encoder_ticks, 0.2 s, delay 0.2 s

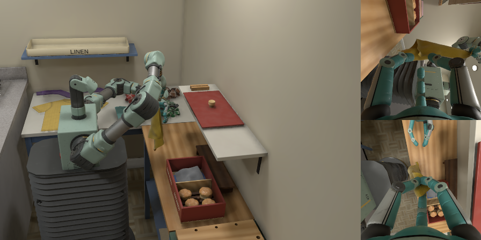R joints 135 13 -86 83 -85 106 -98, 414 51 386, 14 31 -94, 79 -61 -8, 0, tips 0 -6 147, 5 2 148, -4 8 149. L joints 89 63 -93 92 -31 81 -84, 461 186 192, -14 -98 -14, 47 -19 86, 34, tips 0 26 147, 22 -12 147, -22 -12 146. Torso joints 209. Base. Camera 127 -1540 1156, 22 85 -49, 97 -22 4
3579,2201,1065,2990,1081,3253,930,0,0,-6,147,5,2,148,-4,8,149,3056,2759,993,3097,1694,2966,1088,34,0,26,147,22,-12,147,-22,-12,146,209,0,0,2048

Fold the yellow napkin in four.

3579,2201,1065,2990,1081,3253,930,34,0,18,132,-25,-15,122,24,-14,123,3054,2786,998,3177,1718,2883,1132,35,0,26,147,22,-13,147,-22,-13,147,209,0,0,2048
